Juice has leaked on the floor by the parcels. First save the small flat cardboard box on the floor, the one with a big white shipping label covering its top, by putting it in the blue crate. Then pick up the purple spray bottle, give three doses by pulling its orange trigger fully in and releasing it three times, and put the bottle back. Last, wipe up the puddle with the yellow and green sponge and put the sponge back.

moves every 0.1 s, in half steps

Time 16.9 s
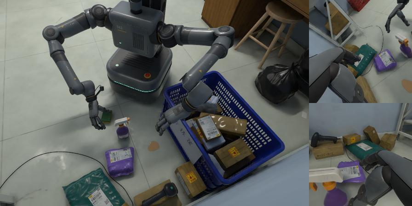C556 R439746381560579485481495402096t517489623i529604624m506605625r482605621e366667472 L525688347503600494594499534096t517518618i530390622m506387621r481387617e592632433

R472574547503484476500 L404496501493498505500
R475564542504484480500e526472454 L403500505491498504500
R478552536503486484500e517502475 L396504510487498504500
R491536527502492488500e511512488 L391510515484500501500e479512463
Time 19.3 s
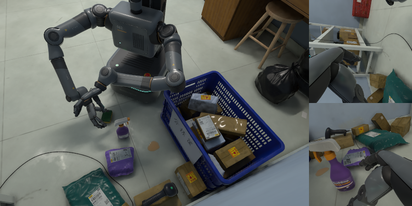C556 R434762391576565495494500400094t517492623i529602625m506604625r482603621e372663462 L427706373504570429595519524096t517518618i530390622m506387621r481387617e537667393

R511520453501494476500t500504500m500495500r500495500
R516524442500492469500t500502500i500501500m500499500r500496500
R530532443500492469500t500510501i500496500m500497500
R547538450500494471500t500502500i500499500m500499500
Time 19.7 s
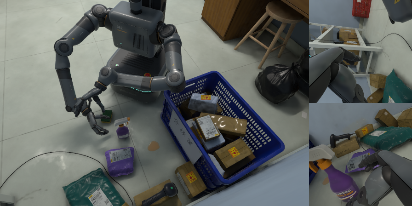C556 R438767380588548500500501400083t517498624i528597625m506599625r483597621e385675453 L427706373504570429595519524096t517518618i530390622m506387621r481387617e537667393

R564540468498498481500t500507501i500496500m500497500 L500500500
R570540487500500492500t500495499i500502499m500499500
R568534495
R562528498i500502500
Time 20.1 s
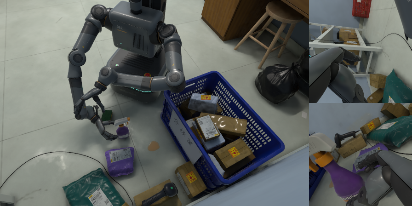C556 R452775376592540502502501400081t517499624i528596625m506597625r483597621e399689450 L427706373504570429595519524096t517518618i530389622m506387621r481387617e537667393

R551520500
R543514500
R524508501
hold
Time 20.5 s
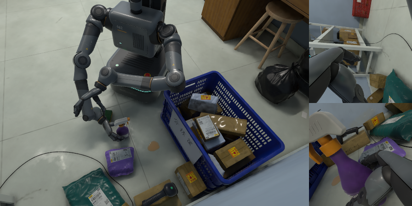C556 R461778376592540502502501400084t517497623i528596625m506597625r483597621e404692450 L427706373504570429595519524096t517518618i530389622m506387621r481387617e537667393

hold
R500500500
hold
Rt500507500i500495500m500494500r500495500
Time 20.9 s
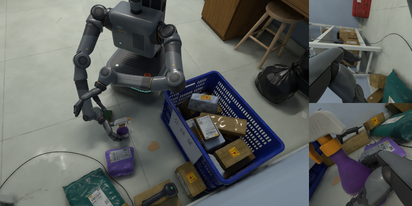C556 R461778376592540501501500400084t517497623i528596625m506597625r483597621e404692450 L427706373504570429595519524096t517518618i530389621m506387621r481387617e537667393

Rt500513500i499490500m500489500r501489500
Rt500513500i499489500m500488500r501488500
Rt500513500i499489500m500488500r501488500
Rt500512500i499489500m500488500r501488500
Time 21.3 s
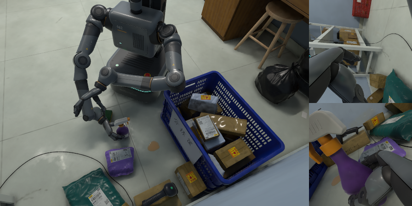C556 R461778376592540501501500400056t517511623i527584625m506584625r484584621e404692450 L427706373504570429595519524096t517518618i530389621m506387621r481387617e537667393

Rt500510500i499489500m500488500r501488500
Rt500497500i499488500m500498500r500501500
Ri499487500m500502500
Rt500513499i500495499m500496499r500498499
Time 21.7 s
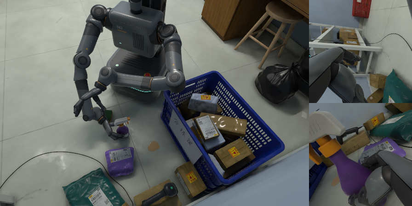C556 R461778376592540501501500400050t517509624i526573626m506578625r484581621e404692450 L427706373504570429595519524096t517518618i530389621m506387621r481387617e537667393

Rt502530495i499491497m500491498
Rt503541490i499485495m500488497r500495499
Rt503537491i499483495m500490497r500495500
Rt503538490i498480495m500488497
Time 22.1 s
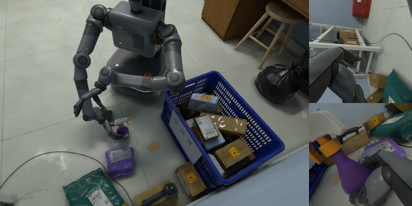C556 R461778376591540501501500400045t517513624i526574625m506576624r485579621e404692450 L427706373504570429595519524096t517518618i530389621m506387621r481387617e537667393

hold
Rr500495499
hold
hold
